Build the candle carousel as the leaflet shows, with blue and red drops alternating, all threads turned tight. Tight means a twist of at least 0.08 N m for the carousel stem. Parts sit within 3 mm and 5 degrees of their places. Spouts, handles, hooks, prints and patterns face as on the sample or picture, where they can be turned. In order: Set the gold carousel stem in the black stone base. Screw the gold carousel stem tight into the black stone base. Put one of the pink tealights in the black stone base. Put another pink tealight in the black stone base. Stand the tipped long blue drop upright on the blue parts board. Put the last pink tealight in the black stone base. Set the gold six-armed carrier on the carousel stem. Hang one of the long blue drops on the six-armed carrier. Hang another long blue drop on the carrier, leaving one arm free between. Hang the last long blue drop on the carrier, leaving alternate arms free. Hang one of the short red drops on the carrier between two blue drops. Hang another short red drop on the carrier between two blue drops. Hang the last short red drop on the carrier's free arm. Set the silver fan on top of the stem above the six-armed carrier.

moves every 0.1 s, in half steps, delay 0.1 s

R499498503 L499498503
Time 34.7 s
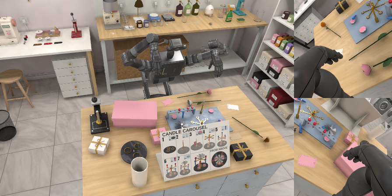C541 R525723589500600500527500404096t515488623i521606624m504606625r487607622l472604602e465730631 L639744611500600500473500596096t515512623i521394624m504394625r487393622l472396602e677737686

Lm500502500
Li498500500m500519499r500511501l500502501
Li496500500m500544485r500542494l502524507
Li495500500m501556462r502564467l506554496
Lm502542456r503552448l507562468
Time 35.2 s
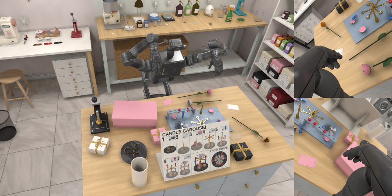C541 R525723589500600500527500404096t515488623i521606624m504606625r487607622l472604602e465730631 L639744611500600500473500596086t515512623i518395624m504427618r487421620l473410608e677737686

Li498500500m502519468r502524453l504539454
Ll502512462
Lm501501494r500500493
Lm500500495r500500498
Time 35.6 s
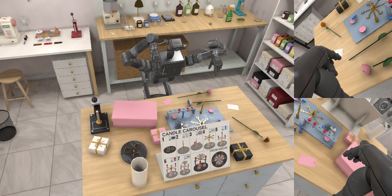C541 R525723589500600500527500404096t515488623i521606624m504606625r487607622l472604602e465730631 L639744611500600500473500596071t515512623i516395624m506457579r490460568l478461563e677737686

R500492504 L499492503r500500498l500500498
R499480507e504492495 L498480505e501500488
R498466510497500499500e503480494 L497466508497500499500e501494484
R497456508e502468499 L497456508e498480488
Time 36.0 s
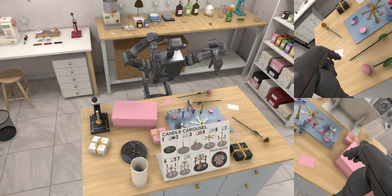C541 R525720589500600500527500404096t515488623i521606624m504606625r487607622l472604602e466729631 L639742611500600500473500596071t515512623i516395624m506457574r490460566l478461560e677737685

R497448508e505460502 L497448508e492472489
R498442505e513454502 L498442505e488466486
R501444502e510452506 L500446500500500500500e488464490
R500454500e504456507 L500454500e490464498
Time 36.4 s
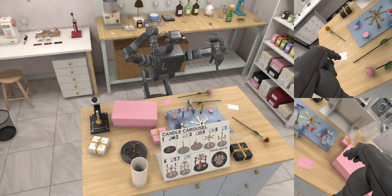C541 R524709591501600499527499404096t515488623i521606624m504606625r487607622l472604602e467720632 L639730613500600499473501596071t515512623i516395624m506457574r490460566l478461560e675731682

R500458500e500458509 L500456500e491464500
R498456501e502458508 L501456502e491464500
R500454500e502456508 L501456502e491464500
R501456502e502456508 L498456501e491462500
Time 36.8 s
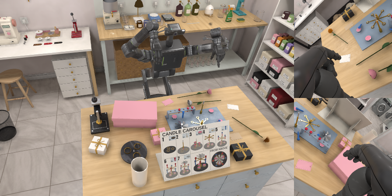C541 R524700590500600499527499404096t515488623i521606624m504606625r487607622l472604602e468711634 L639721613500600499473501596071t515512623i516395624m506457574r490460566l478461560e673723682

R501458502e502456508 L500456500e491464500
R500456500e504456507 L500454500e490464498
R499454498e506456508 L500454500e489464497
R500458500e504460507 L500460500e490468498
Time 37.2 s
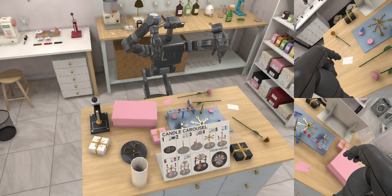C541 R524691590500600499527499404096t515488623i521606624m504606625r487607622l472604602e469701635 L639712612500600499473501596071t515512623i516395624m506457574r490460566l478461560e671715682

R500462500e503462505 L500464500e492470497
R502460499e503460505 L500460500e491470496
R502458499500500500500e505458504 L500458500500500500500e490468494
R500464500e502462504 L500464500e490472494
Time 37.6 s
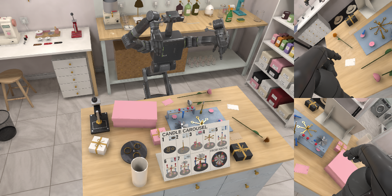C541 R524683589500600499527499404096t515488623i521606624m504606625r487607622l472604602e470692637 L639704612500600499473501596071t515512623i516395624m506457574r490460566l478461560e669708682

R500472500e499468503 L500472500e492480493
R499484498e499480498 L502484499502500499500e494494488
Le494502488
R500498500500500500500 L499500498
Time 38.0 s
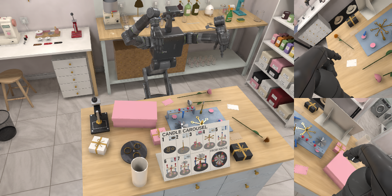C541 R524678589500600500527500404096t515488623i521606624m504606625r487607622l472604602e470686637 L639699611500600500473500596071t515512623i516395624m506457574r490460566l478461560e668704680

hold
hold
hold
hold
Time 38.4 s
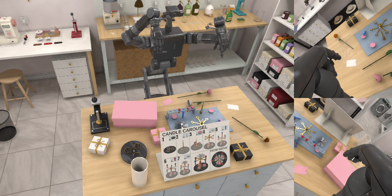C541 R525678588500600500527500404096t515488623i521606624m504606625r487607622l472604602e469686637 L639700611500600500473500596071t515512623i516395624m506457574r490460566l478461560e667705679

L500496504 B501498499
B505493496
B509487493
L494498497500500500500 B513481489
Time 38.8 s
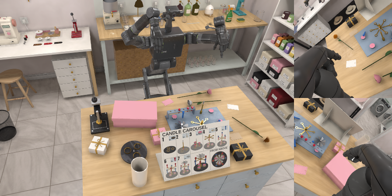C541 R523678588500600500526500404096t515488623i521606624m504606625r487607622l472604602e468686636 L638699610500600500474500596071t515512623i516395624m506457574r490460566l478461560e666705678

B517475486
B521469483
B524464481
B527459478
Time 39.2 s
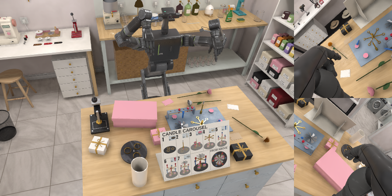C541 R507678578500600500522500402096t515488623i521606624m504606625r487607622l472604602e457686630 L623700595500600500478500598071t515512623i516395624m506457574r490460566l478461560e656705664

B530455475
B533451472
B535447471
B537444469
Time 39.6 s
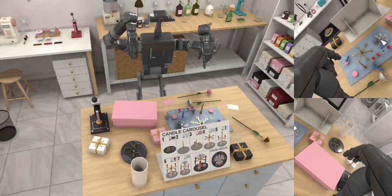C541 R481678564500600500514500401096t515488623i521606624m504606625r487607622l472604602e435686620 L597700571500600500486500599071t515512623i516395624m506457574r490460566l478461560e637705639

B538443469
B539441468
B539439467
L497496504 B539440466
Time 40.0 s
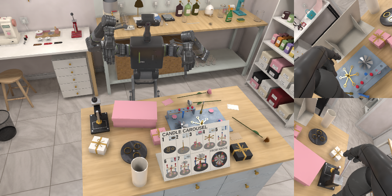C541 R445678549500600500505500400096t515488623i521606624m504606625r487607622l472604602e406686610 L562700545500600500495500600071t515512623i516395624m506457574r490460566l478461560e609705609

B539440467
B539442468
B538442468
B536445470
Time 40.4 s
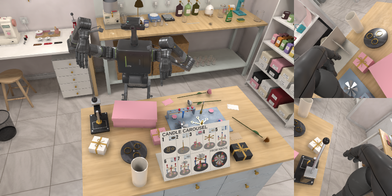C541 R408678537500600500495500400096t515488623i521606624m504606625r487607622l472604602e375686602 L524699522500600500505500600071t515512623i516395624m506457574r490460566l478461560e576705581

B534448472
B532452474
B529457476
B527460478
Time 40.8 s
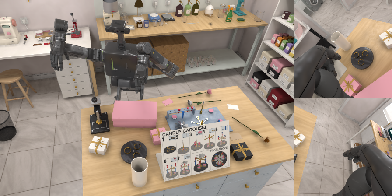C541 R374678530500600500486500401096t515488623i521606624m504606625r487607622l472604602e347686597 L489699505500600500513500599071t515512623i516395624m506457574r490460566l478461560e546705559

B523466481
B519471484
B516476487
B512482490
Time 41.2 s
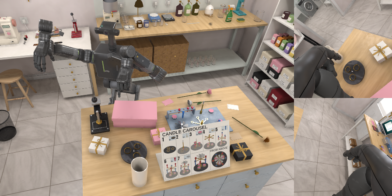C541 R353678528500600500481500402096t515488623i521606624m504606625r487607622l472604602e328686596 L466700496500600500519500598071t515512623i516395624m506457574r490460566l478461560e524705546

B508489493
hold
hold
hold
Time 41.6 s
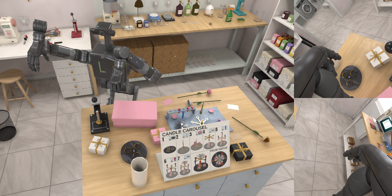C541 R347678527500600500479500402096t515488623i521606624m504606625r487607622l472604602e321686596 L459699494500600500521500598071t515512623i516395624m506457574r490460566l478461560e516705542

hold
hold
hold
hold
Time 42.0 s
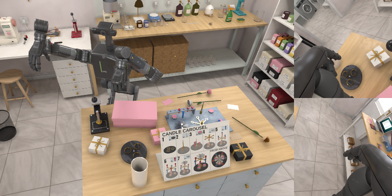C541 R348678527500600500479500402096t515488623i521606624m504606625r487607622l472604602e321686596 L460699494500600500520500598071t515512623i516395624m506457574r490460566l478461560e517705542

hold
hold
hold
hold
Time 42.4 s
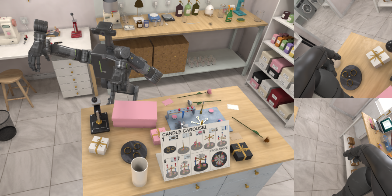C541 R348678527500600500479500402096t515488623i521606624m504606625r487607622l472604602e321686595 L460700494500600500520500598071t515512623i516395624m506457574r490460566l478461560e516705542

hold
Le513484511
Le523468522
Le526462527
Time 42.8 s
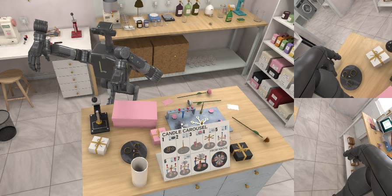C541 R348678527500600500479500402096t515488623i521606624m504606625r487607622l472604602e321686596 L460700494500600500520500598071t515512623i516395624m506457574r490460566l478461560e517704542

Le520464526
Le517466525
Le516466526
Le514464527
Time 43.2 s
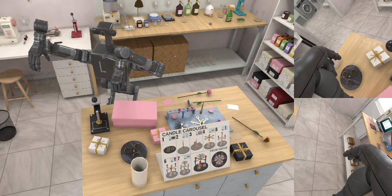C541 R348678527500600500479500402096t515488623i521606624m504606625r487607622l472604602e321686596 L460699494500600500520500598071t515512623i516395624m506457574r490460566l478461560e522696548

L513498502t500495501i500505501e517476525
L533496503499498503500t500489501i500511501e527494522
L561504504500496504500t500488501i500511501e545516522
L586514505501494506500t500487500i500512500e561530527
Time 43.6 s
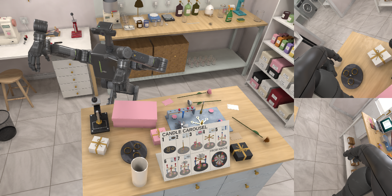C541 R347678527500600500479500402096t515488623i521606624m504606625r487607622l472604602e321686595 L464700494499600500520500598060t515505624i516403625m506457574r490460566l478461560e526692553

L604524504501492506500t500488500i500513500
L609530506501492506500t499487500i499513500
L609534506501492506500t500486500i500513500
L607534505501492506500t500488500i500512500
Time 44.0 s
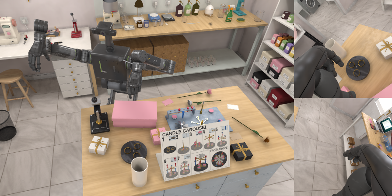C541 R348678527500600500479500402096t515488623i521606624m504606625r487607622l472604602e321686595 L485705495494600501514500599037t515490624i515418625m506457574r490460566l478461560e540699559

L605534506501492506500t500490500i500511500
L605536506501492506500t500492500i500504500e553540554
L607536505499494507500t500498500i500503500
L607534507499494507500t500497500
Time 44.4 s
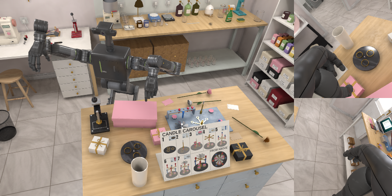C541 R348678527500600500479500402096t515488623i521606624m504606625r487607622l472604602e321686595 L507713495489599501509500600019t515477624i515429625m506457574r490460566l478461560e552709569

L607536507501492506500t500496499i500507499l501500499
L604536504501492506500t500499500i499501500l501500500
L604538504500492504500t500494499i500506499l501500499
L604538504500492504500t500501500i500498500l500500501
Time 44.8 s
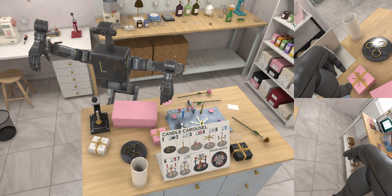C541 R348678527500600500479500402096t515488623i521606624m504606625r487607622l472604602e321686595 L530721496484599500503500600015t515475624i515432625m506457574r490460566l479461559e560718579

L603538507501492506500l500500501
L603538512499492507500i500497501l500500501
L601538517498492505500
L601538521498492505500l500500499
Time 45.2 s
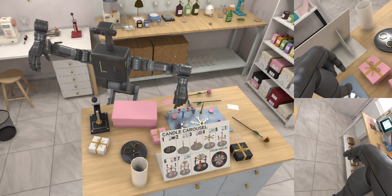C541 R348678527500600500479500402096t515488623i521606624m504606625r487607622l472604602e321686595 L552730497479598499498500600016t515475624i515431625m506457574r490460566l479461560e564723587

L600540522498492505500
L599542525499492507500
L600544527499492507500
L598544528498492505500
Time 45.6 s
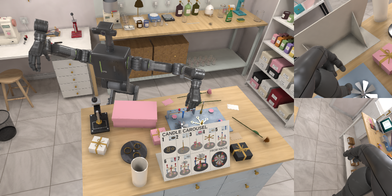C541 R348678527500600500479500402096t515488623i521606624m504606625r487607622l472604602e321686595 L573739502474597497492501600017t515475624i515431626m506457574r490460566l478461559e566727593

L594546530500492504500
L594548532500492504500
L590548534498492505500
L588552540498492505500
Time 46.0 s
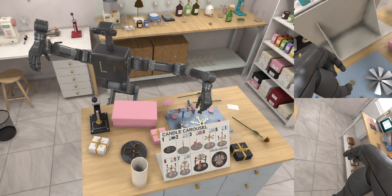C541 R348678527500600500479500402096t515488623i521606624m504606625r487607622l472604602e321686596 L594749508470595496486500599017t515475624i515431626m506457574r490460566l478461559e566728595

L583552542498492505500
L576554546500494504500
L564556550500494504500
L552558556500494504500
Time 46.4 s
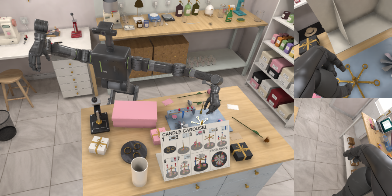C541 R348678527500600500479500402096t515488623i521606624m504606625r487607622l472604602e321686596 L611761517466594493482500598017t515475624i515431626m506457574r490460566l478461559e566727592

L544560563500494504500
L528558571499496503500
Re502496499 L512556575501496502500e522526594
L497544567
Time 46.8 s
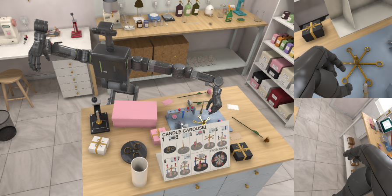C541 R348678527500600500479500402096t515488623i521606624m504606625r487607622l472604602e321686596 L619774530464593492478500598017t515476624i515431626m506457574r490460566l478461559e565729591

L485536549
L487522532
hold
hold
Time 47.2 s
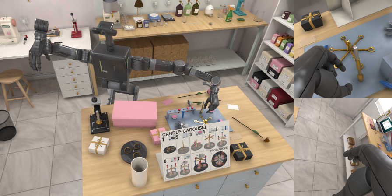C541 R348678528500600500479500402096t515488623i521606624m504606625r487607622l472604602e321686596 L618780539463593492477500597017t515476624i515431626m506457574r490460566l478461559e568733608

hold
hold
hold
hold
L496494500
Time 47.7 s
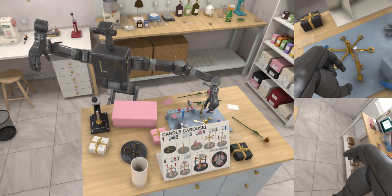C541 R348678528500600500479500402096t515488623i521606624m504606625r487607622l472604602e321686596 L618780538463593492477500597017t515476624i515431626m506457574r490460566l478461559e568733608

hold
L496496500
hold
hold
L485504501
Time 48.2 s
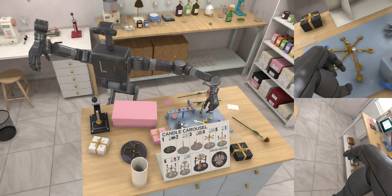C541 R348678527500600500479500402096t515488623i521606624m504606625r487607622l472604602e321686596 L618779538463593492477500597017t515476624i515431626m506457574r490460566l478461559e568733609

L472510503
L470514502
L475512500
L478512496498500501500
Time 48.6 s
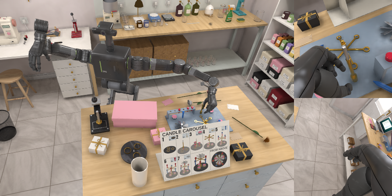C541 R348678528500600500479500402096t515488623i521606624m504606625r487607622l472604602e321686596 L614782539464593492477499597017t515476624i515431626m506457574r490460566l478461559e568734615

L477512494
hold
hold
hold
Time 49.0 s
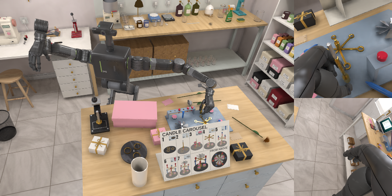C541 R348678527500600500479500402096t515488623i521606624m504606625r487607622l472604602e321686596 L610784538463593491478500597017t515476624i515431626m506457574r490460566l478461559e568735618

L497498499500498500500t500498501i499504500
Lt500496501i500506500
Lt500496500
L498496501t500494500i500507500
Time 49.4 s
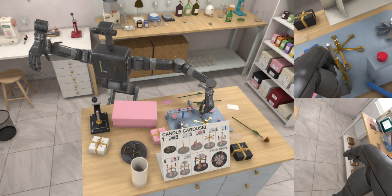C541 R348678528500600500479500402096t515488623i521606624m504606625r487607622l472604602e321686596 L610784538463592491477500597012t515473625i515435626m506457574r490460566l478461559e568735619

Lt500494500i500506500
Li500506500
Lt500495500i501507500
L497496499499502498500t500496498i501505498
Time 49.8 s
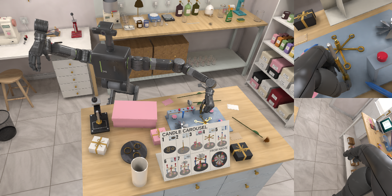C541 R348678528500600500479500402096t515488623i521606624m504606625r487607622l472604602e321686596 L610784538463592491477500597005t515468625i515440626m506457574r490460566l478461559e568735619

Lt501492497i502509496m500500497r500499498l501499498
L497496499t501491497i502510496r500500497
L497478499t501490497m500500497r500500497l501499497
L496456497m500500497r500500497
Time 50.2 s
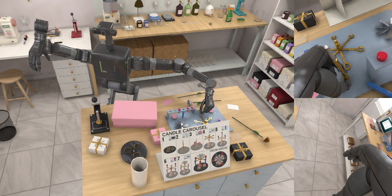C541 R348678527500600500479500402096t515488623i521606624m504606625r487607622l472604602e321686596 L610784538464593491477501597003t515468624i516442625m506457572r490460564l479460558e568735619

L487434493500496500500m500500497r500500497l500500498
L474420484501494502500m500500497r500500497l500500498
L452420469500488500500
L433432454500484500500t501491498m500500497r500499497l500499498
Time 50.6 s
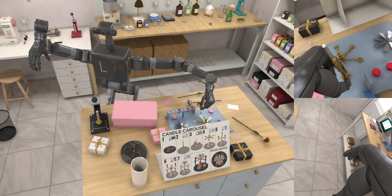C541 R348678528500600500479500402096t515488623i521606624m504606625r487607622l472604602e321686596 L607770536463593490474500597003t515467624i516441626m506456568r490460560l479460555e568733621

L419448445500480500500
L412462440500478500500
L409474437500476500500m500500497r500499498l500499498
L409482437501476502500
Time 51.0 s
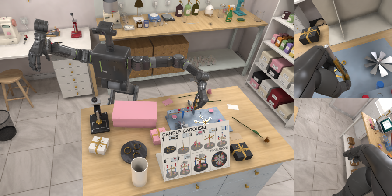C541 R348678528500600500479500402096t515488623i521606624m504606625r487607622l472604602e321686596 L590761524466593485460501592003t515467624i516442626m506456566r490459558l478459553e568729625

L409488437499476503500e502492478
L408492435498476501500m500499499r500499499l500500499
L408496435500476500500
L406500436501476502500
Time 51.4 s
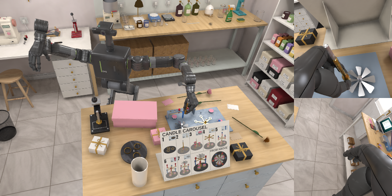C541 R348678527500600500479500402096t515488623i521606624m504606625r487607622l472604602e321686596 L572759511469593479445501584003t515467624i516442626m506456563r490458556l478458551e568726620

L407504438499476503500
L409504437498474501500
L409506437500474500500
L406508436500476500500
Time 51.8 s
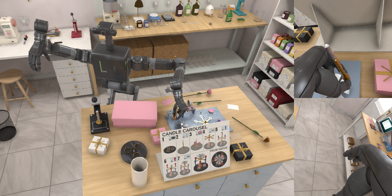C541 R348678527500600500479500402096t515488623i521606624m504606625r487607622l472604602e321686596 L553760497473593474431500573004t515467624i516442626m506455563r490458556l478458551e568726607

L409510437500476500500
L407510438500476500500
L409510437500476500500
L409510439500476500500e447514390
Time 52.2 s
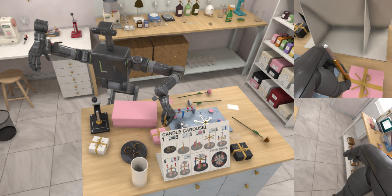C541 R348678527500600500479500402096t515488623i521606624m504606625r487607622l472604602e321686596 L533763484477593470420500560004t515467624i516442626m506455563r490458556l478458551e563730585

L409510439500476500500
L408510440500476500500
L408514440500476500500
L408516440499476498500
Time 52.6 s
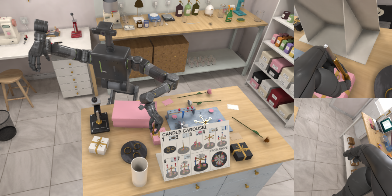C541 R348678527500600500479500402096t515488623i521606624m504606625r487607622l472604602e321686596 L515766470483593467411499545004t515467624i516442626m506455563r490458556l478458551e550733563

L410518441499478498500
L410520441498478501500e398506425
L415524445498478501500e393504434
L422528450500480500500e393506446
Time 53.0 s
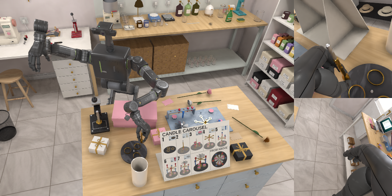C541 R348678527500600500479500402096t515488623i521606624m504606625r487607622l472604602e321686596 L496771457488593464405500530004t515467624i516442626m506455563r490458556l478458551e530736545

L443530464500486500500
L467528479497492499500
L487516493497496499500
L497504499
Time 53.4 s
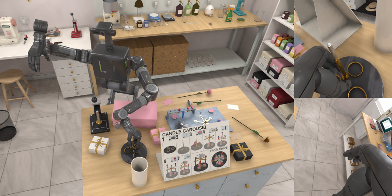C541 R347678527500600500479500402096t515488623i521606624m504606625r487607622l472604602e321686596 L486777450492593463402500521004t515467624i516442626m506455563r490458556l478458551e513738537

hold
hold
Lt502491497i501509497r499499500
hold
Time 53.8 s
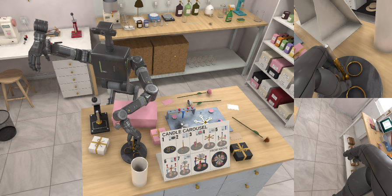C541 R348678527500600500479500402096t515488623i521606624m504606625r487607622l472604602e321686596 L486777450492592463402500521004t515467624i516442626m506455563r490458556l478458551e512738536

hold
L505498504
hold
hold
